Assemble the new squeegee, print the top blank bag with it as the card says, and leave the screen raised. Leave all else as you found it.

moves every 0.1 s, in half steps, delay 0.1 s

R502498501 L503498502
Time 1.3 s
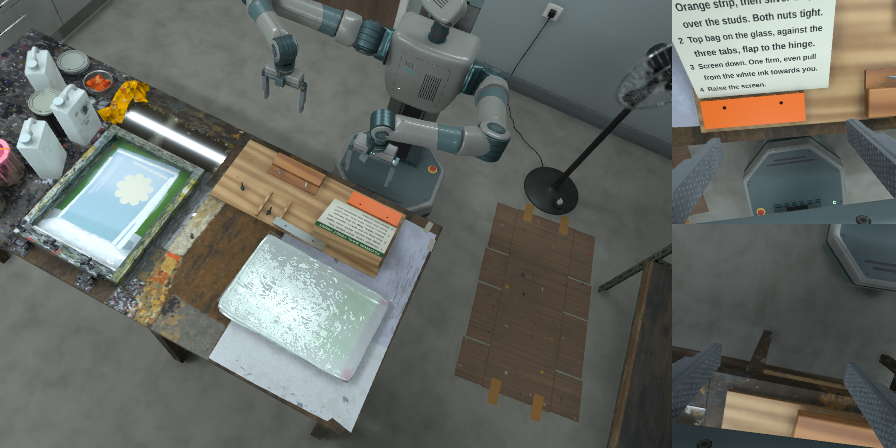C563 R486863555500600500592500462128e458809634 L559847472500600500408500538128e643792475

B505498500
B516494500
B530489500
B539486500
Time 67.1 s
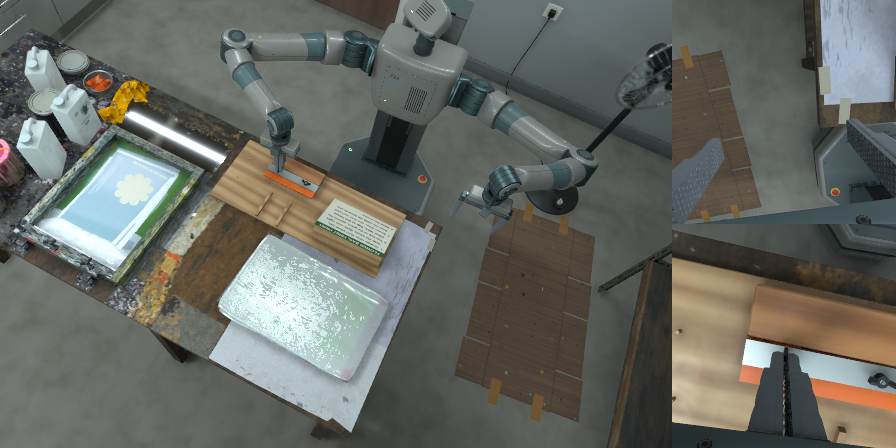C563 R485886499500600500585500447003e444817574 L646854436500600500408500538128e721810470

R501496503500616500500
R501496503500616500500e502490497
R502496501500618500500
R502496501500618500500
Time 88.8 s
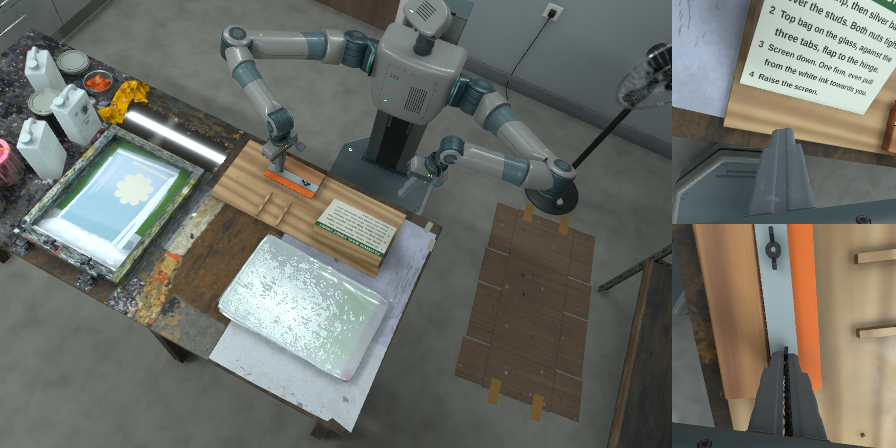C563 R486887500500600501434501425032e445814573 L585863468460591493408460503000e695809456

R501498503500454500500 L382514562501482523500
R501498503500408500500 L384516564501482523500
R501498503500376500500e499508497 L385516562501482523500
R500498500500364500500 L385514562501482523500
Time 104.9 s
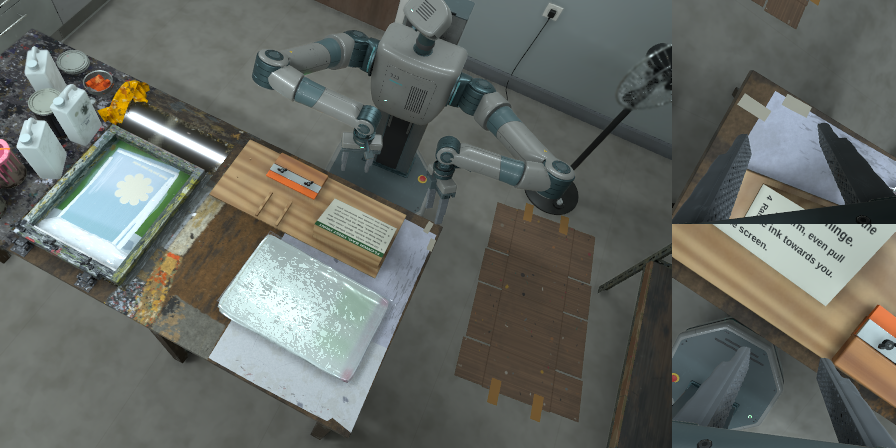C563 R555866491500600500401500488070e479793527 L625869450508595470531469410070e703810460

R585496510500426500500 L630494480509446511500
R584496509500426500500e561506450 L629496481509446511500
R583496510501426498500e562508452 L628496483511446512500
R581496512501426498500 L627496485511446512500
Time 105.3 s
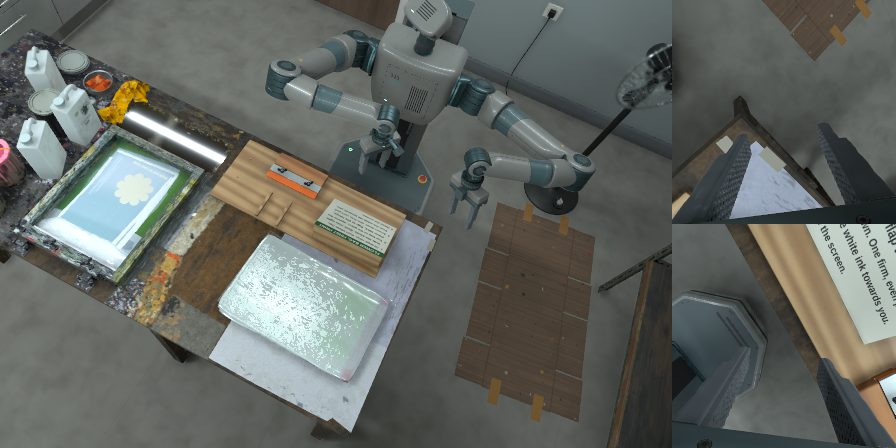C563 R570865492499600500416499446070e489793518 L648869446509597480560478423070e724815472

R581496512501424498500 L627494485509446511500
R583494510500424500500 L627496485509446511500
R583494510498426499500 L626496482509446511500
R583496510498426499500 L626496482509446511500
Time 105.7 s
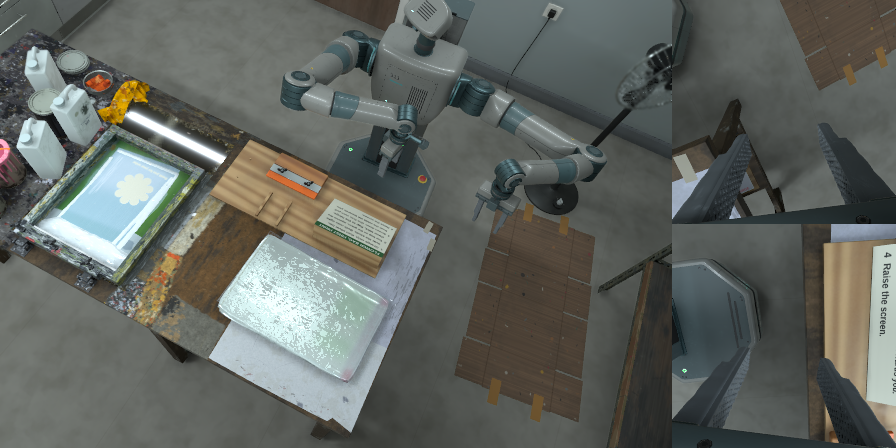C563 R584864494499600500448500415070e501795510 L670868443507599489583488445070e740822486

R574496512501432498500 L626494482509446511500
R549496509501454498500 L625494484509446511500
L623494483509446511500
L623494483509448511500
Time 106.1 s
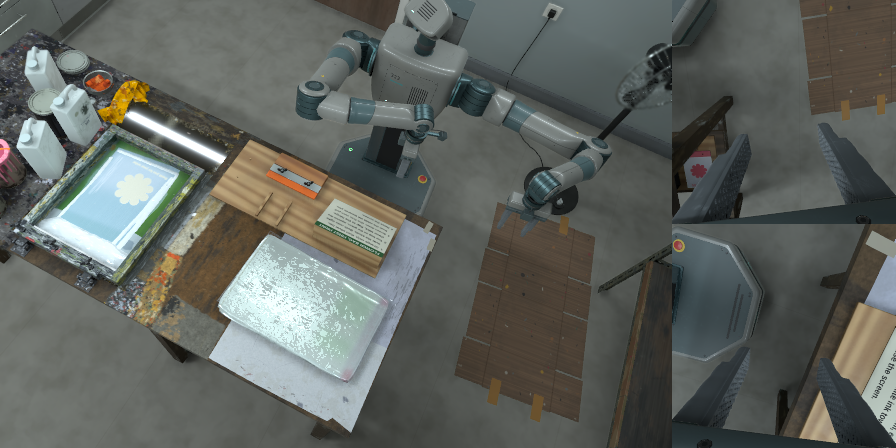C563 R594864495500600500476500403070e510797505 L692868439501600497597498475070e749826498

L609492485508452510500
R499500502 L574496490505468506500
hold
L507498500
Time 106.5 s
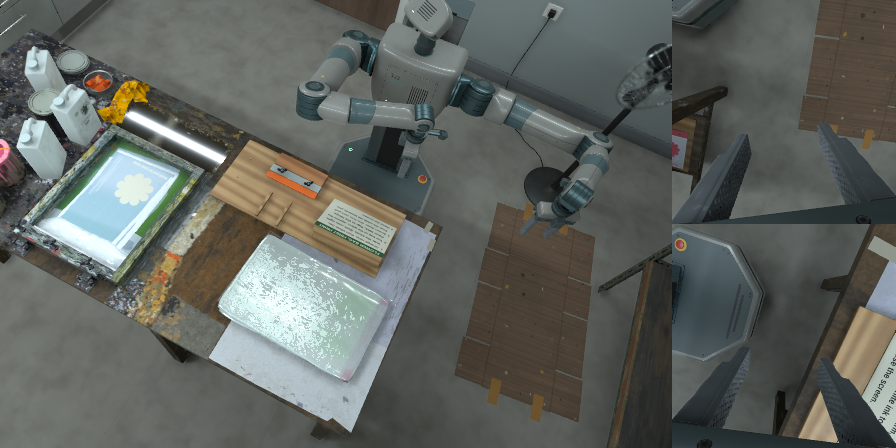C563 R594864495500600500477500403070e510798505 L707867437496600501600504496070e752828504

hold
hold
hold
hold
R499498504 L496496502
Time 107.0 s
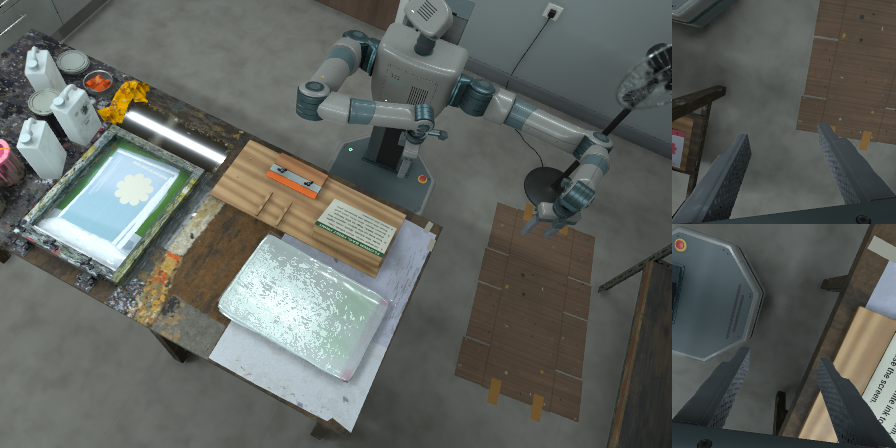C563 R594864495500600500476500403070e510798505 L707867437497600500600503496070e752828504

R498496506
hold
hold
hold
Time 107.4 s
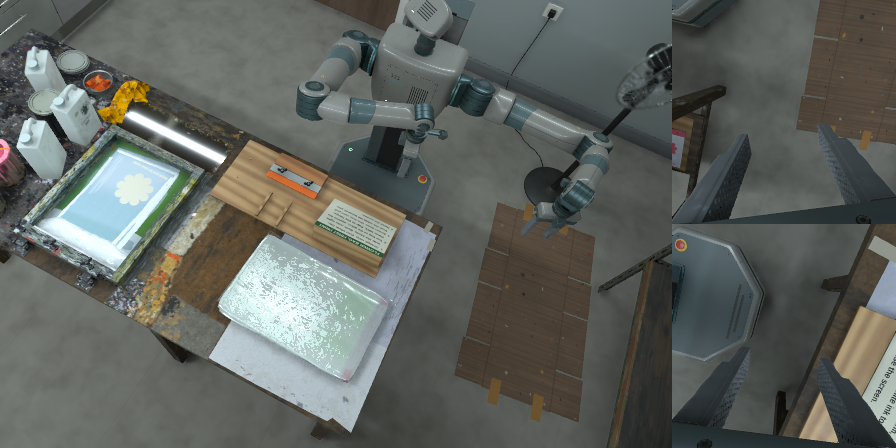C563 R594864495500600500476500403070e510797506 L706867437497600500600503496070e752828504

hold
R499494502 L498492503
R499484502e503482499 L498482503e499482497
R499470502e503466499 L498468503e498468499
R498454503e503452499 L498452503e498452499
R499442504e503446499 L499440504e498446496
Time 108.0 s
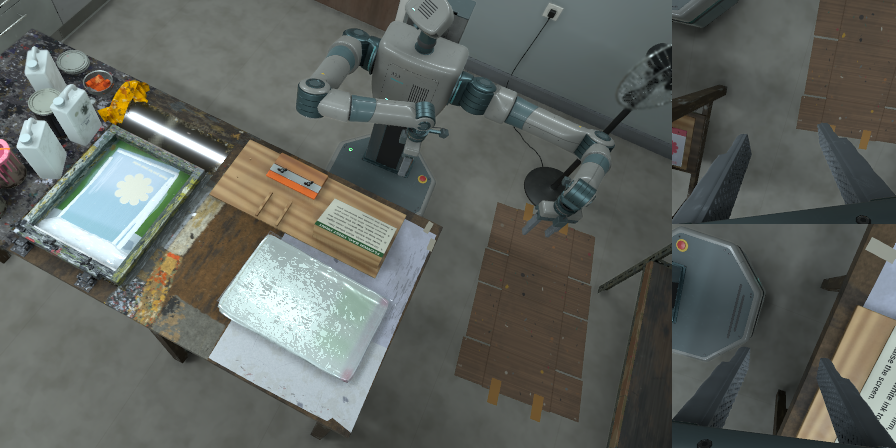C563 R594859495500600500476500403070e510792506 L706863437497600500600503496070e752824504

R498432503e503442499 L499432502e496442495
R499432502e503442499 L499432502e496442495
R499438502e503444499 L499438502e498442496
R499444502e504448498 L501444503e499444497
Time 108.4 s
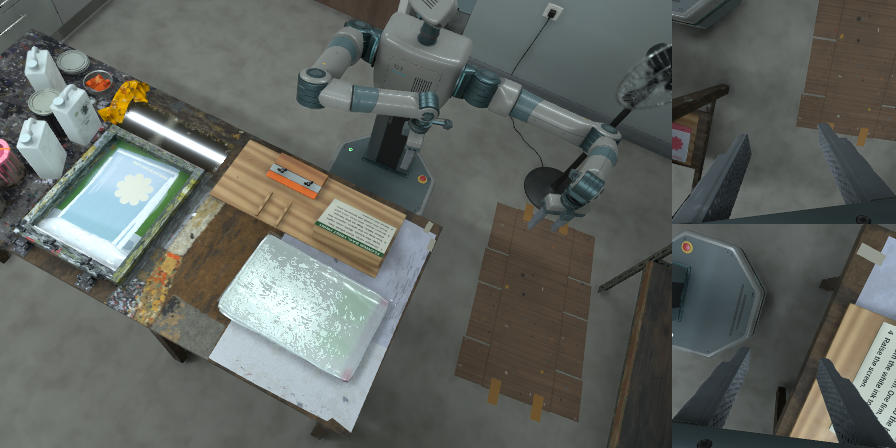C563 R594848495500600500476500403070e510782506 L706852437497600500600503496070e752814503

R501444503e504448498 L501444503e499444497
R501446503e504448498 L499444504e499446497
R498444503e503448499 L498442503e498446496
R498448503e501450498 L498446503e499448497
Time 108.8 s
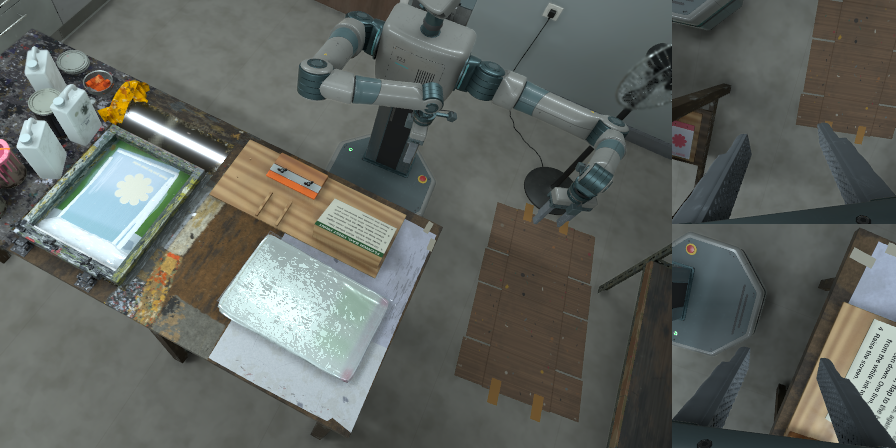C563 R594839495500600500476500403070e510773506 L706842437497600500600503496070e752805503

R498448503e501450498 L499446502e499446497
R499446502e504450498 L499446502e499446497
R499450502e502452497 L501448503e498448499
R501460503e503458495 L499458504e500450500
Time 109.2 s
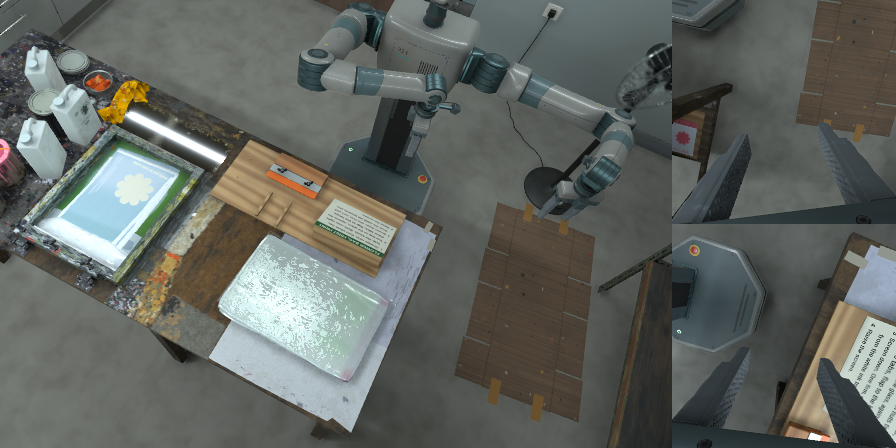C563 R594830495500600500476500403070e510763506 L706833437497600500600503496070e752795503

R499474504 L498474503e500466500
R499488504 L498488503
hold
hold
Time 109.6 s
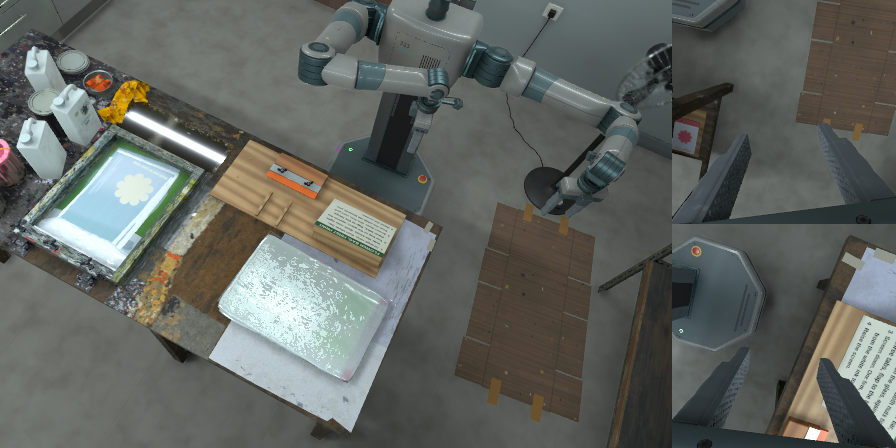C563 R594827495500600500476500403070e510760506 L706831437497600500600503496070e752791504

hold
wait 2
B501496500
B502491499
B504484498
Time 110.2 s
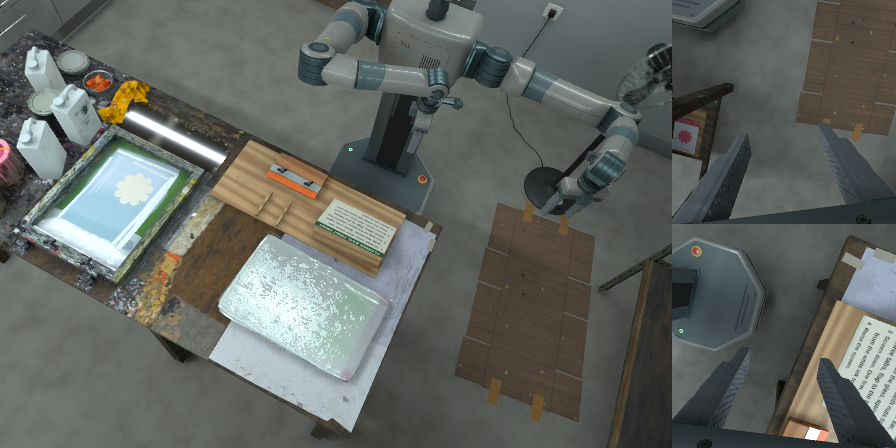C563 R594827495500600500476500403070e508760506 L706831437497600500600503496070e751791504

B505478497
B507471496
B508465495
B510459494
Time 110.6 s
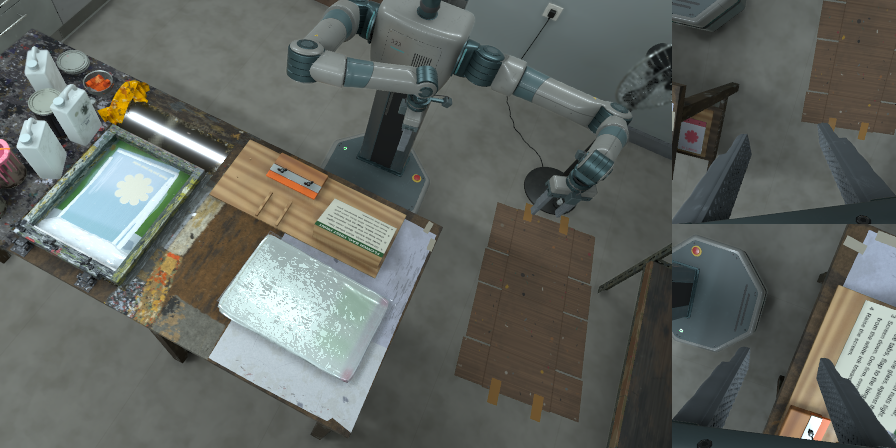C563 R582827497500600500475500403070e495760509 L693831438497600500600503495070e738791504

B511454494
B512450494
B513446493
B514441492
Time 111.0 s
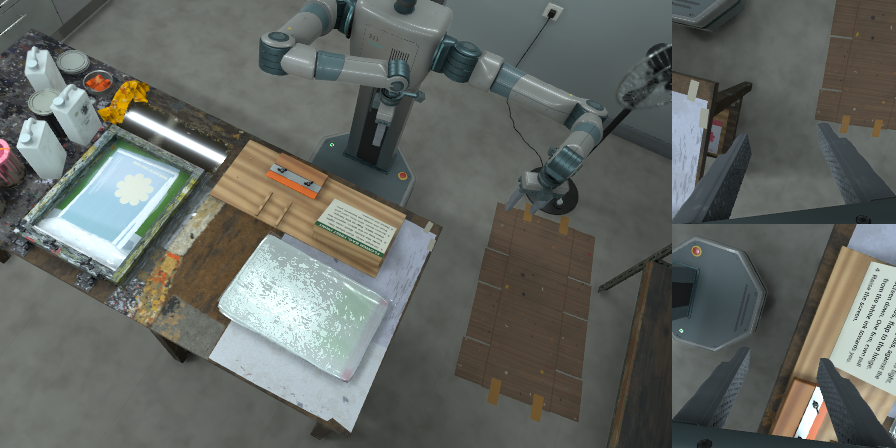C563 R560827501500600500474500404070e472760515 L670831440497600501600503493070e715791505

B514437491
B515434491
B516432491
B517430491
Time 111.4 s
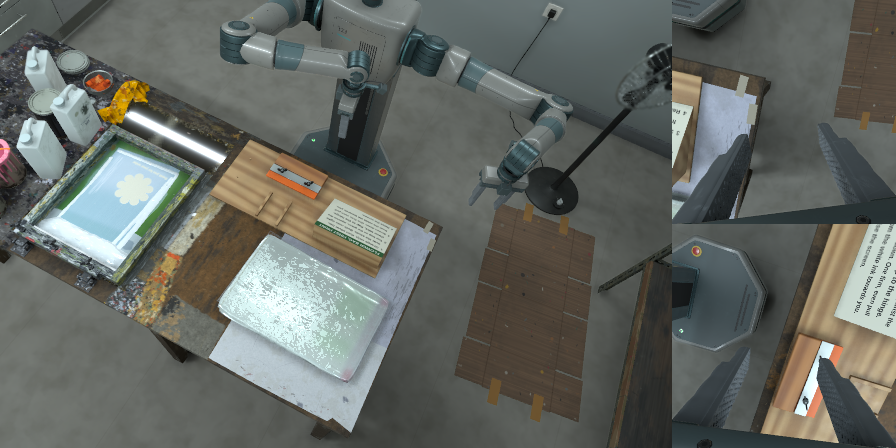C563 R530827507500600500471500404070e442760523 L639830443497600501600503491070e685791507

B517428490
B517427490
B517426490
B517427490
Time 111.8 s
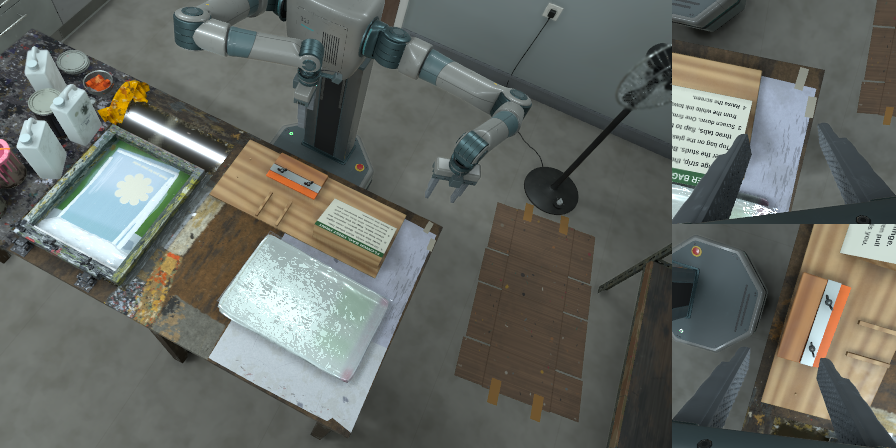C563 R497827514500600500468500405070e409760533 L604831447497600501599503488070e651791510

B516428490
B516429490
B516431491
B516433491
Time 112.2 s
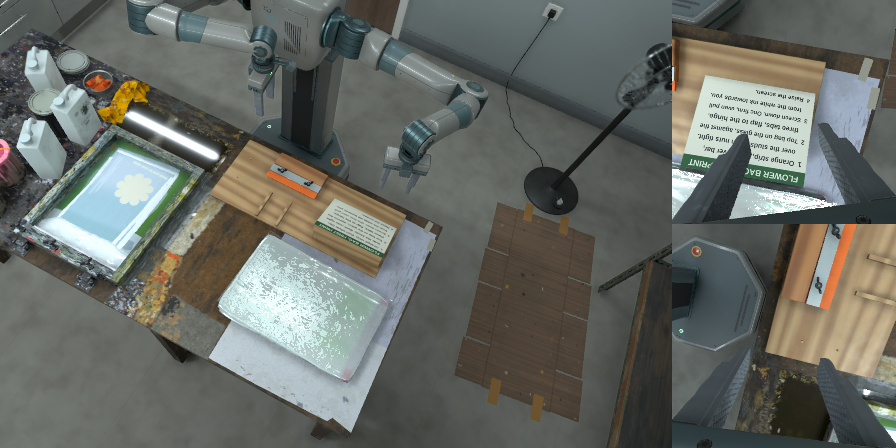C563 R464827523500600500466500406070e378760544 L569831453497600501599503485070e618791515

B515436492
B514440492
B513444492
B512449493
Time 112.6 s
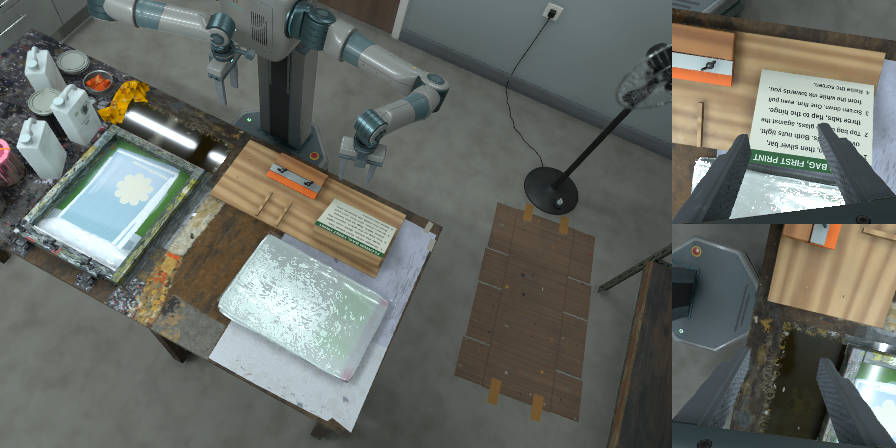C563 R435827531500600500463500407070e350760554 L538830458497600501598503483070e590791519

B511454494
B510459495
B509464495
B507470496
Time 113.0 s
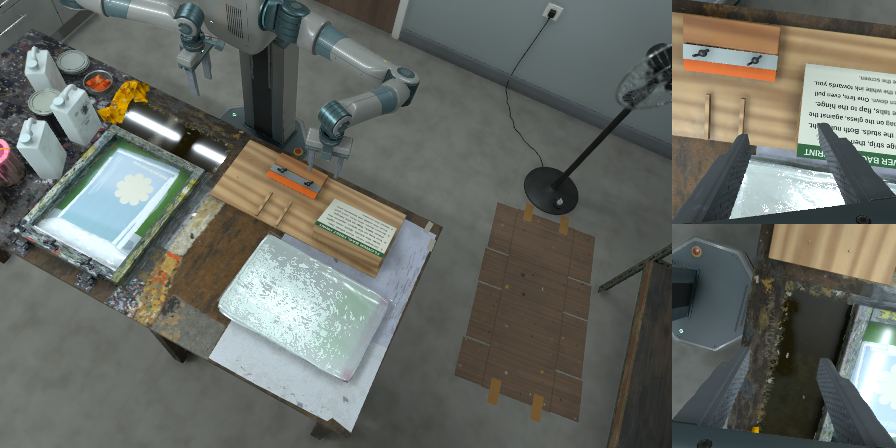C563 R415827538500600500462500408070e332760561 L517830463497600501598503481070e571791522

B505476496
B504482497
B503488499
hold
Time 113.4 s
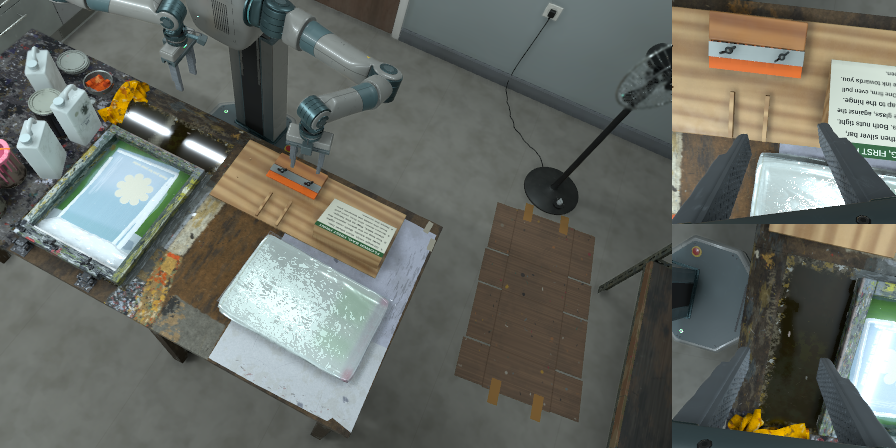C563 R405827541500600500461500408070e323760565 L506830465497600501598503480070e562791524

B505498499
B515498496
B528494495
B539492493
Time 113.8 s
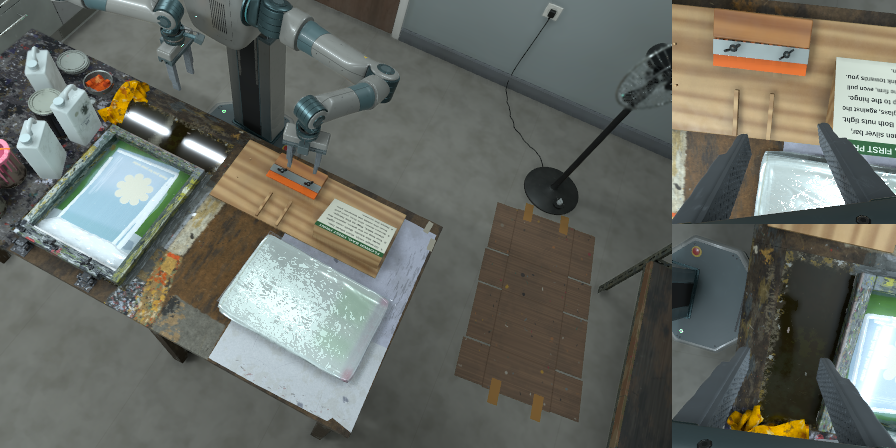C563 R402826539500600500460500408070e318760562 L503830463497600501598504479070e557791518

B547489491
B552488489
B554488489
B554489490
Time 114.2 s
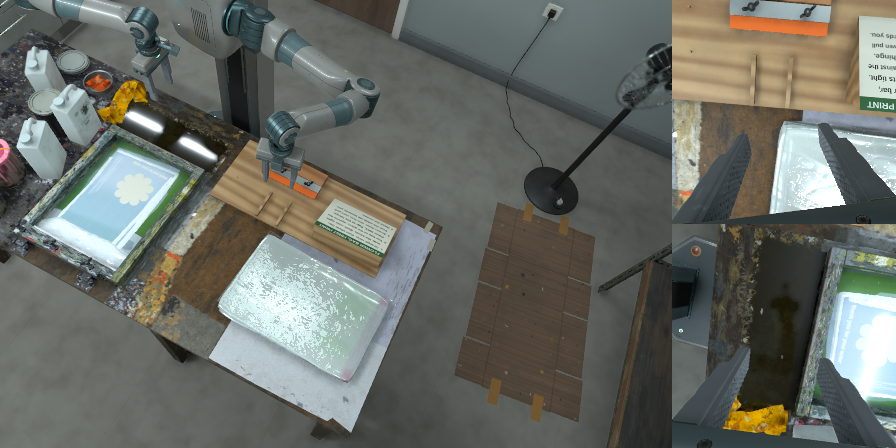C563 R383827524500600500458501409070e300760550 L482831445497600501597503477070e538791499

B551489490
B545490491
B536492492
B525494495
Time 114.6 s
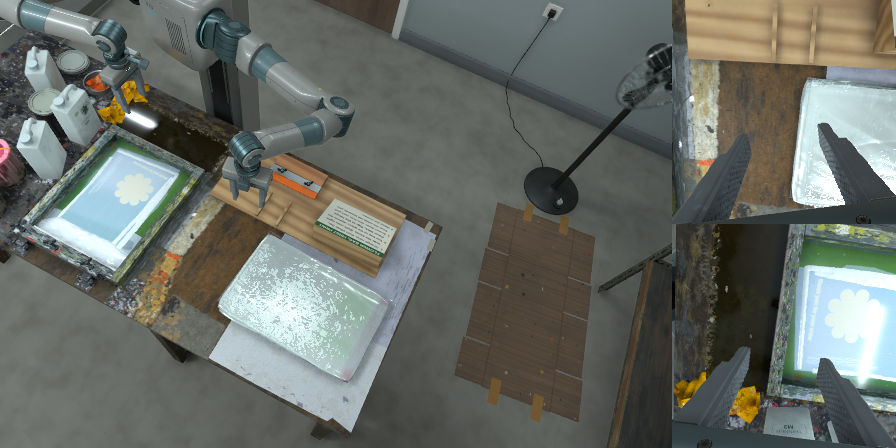C563 R365827511500600501455501411070e285760539 L462831429497600501597503474070e521791483

B514497497
hold
hold
hold
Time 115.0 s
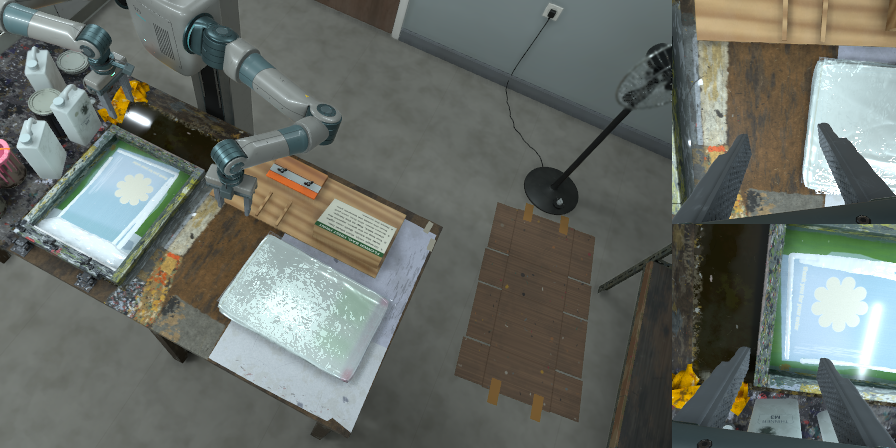C563 R361827508500600500455500411070e282759538 L457830425497600501596503473070e518791480

hold
hold
hold
hold
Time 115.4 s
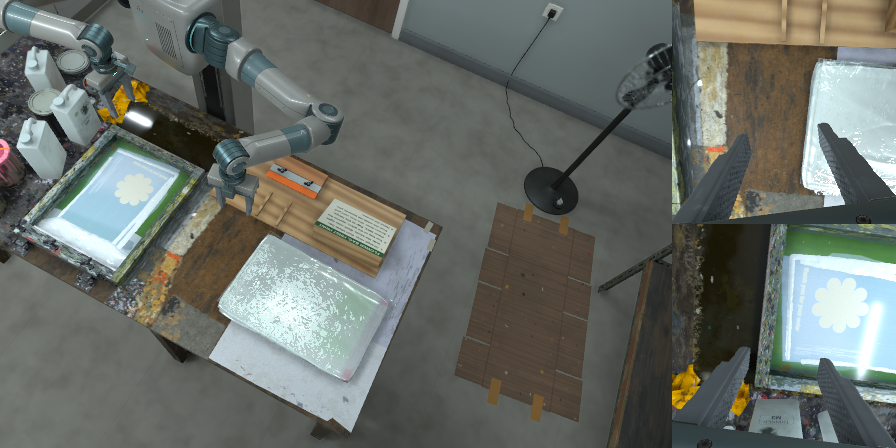C563 R361827508500600500455500411070e281760538 L457831425497600501596503473070e517791480

hold
R501536513500500500495 L469518513504492519500
R496576519 L436540519510482538500
R494608527 L413556525514476553500
